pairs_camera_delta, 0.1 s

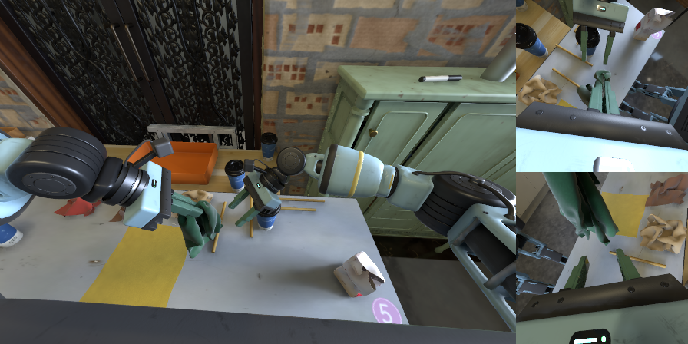R -59 115 480, -70 68 23, -41 -65 64, 50. L -136 81 370, 54 44 71, 34 66 -67, 3. Base. Head 3 45. Camera 630, 0 -71 -71

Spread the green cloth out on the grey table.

R: position x=+0 y=+0 z=+0 | L: position x=+7 y=-8 z=-10 grip=-3 | base forward=+0 left=+0 turn_left=+0.0
